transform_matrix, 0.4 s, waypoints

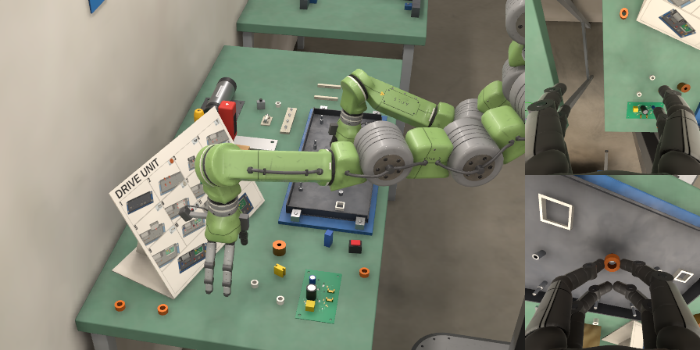R 499 -204 56, 13 5 -99, -34 94 0, 18, tips 19 -17 147, 18 17 146, -18 8 145, -18 -8 145. L 665 398 219, 0 0 -100, 0 -100 0, 126, tips 18 74 147, 18 -74 147, -18 -74 147, -18 74 147. Base. Camera 356 1403 1246, 18 -77 -61, -98 -21 -2
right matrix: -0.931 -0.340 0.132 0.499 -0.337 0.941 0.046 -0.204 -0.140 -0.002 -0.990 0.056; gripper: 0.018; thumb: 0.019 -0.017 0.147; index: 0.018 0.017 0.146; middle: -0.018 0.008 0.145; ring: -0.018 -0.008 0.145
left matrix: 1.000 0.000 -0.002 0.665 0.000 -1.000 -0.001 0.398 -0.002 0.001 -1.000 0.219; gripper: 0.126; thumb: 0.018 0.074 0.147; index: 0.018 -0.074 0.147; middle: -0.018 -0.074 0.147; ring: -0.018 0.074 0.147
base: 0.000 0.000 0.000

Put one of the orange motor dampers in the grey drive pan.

right matrix: -0.931 -0.340 0.133 0.501 -0.337 0.940 0.047 -0.204 -0.140 -0.001 -0.990 0.047; gripper: 0.003; thumb: 0.019 -0.012 0.146; index: 0.018 0.010 0.144
left matrix: 1.000 0.000 -0.003 0.665 0.000 -1.000 -0.001 0.398 -0.003 0.001 -1.000 0.220
